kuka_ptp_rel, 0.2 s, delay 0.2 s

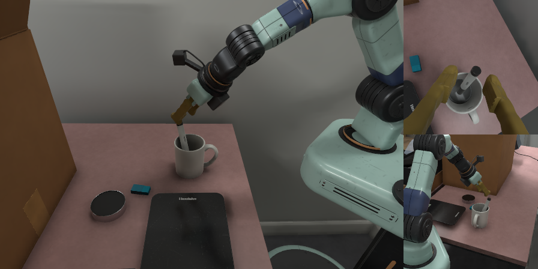R joints -49 27 96 -45 38 -107, 402 245 181, 62 5 -79, 12 -99 3, 36. Torso joints 618. Camera 26 606 464, 55 -62 -55, -74 -68 3

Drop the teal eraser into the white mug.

PTP_REL {A1 1.16, A2 10.05, A3 -6.14, A4 8.46, A5 -9.07, A6 -16.53}
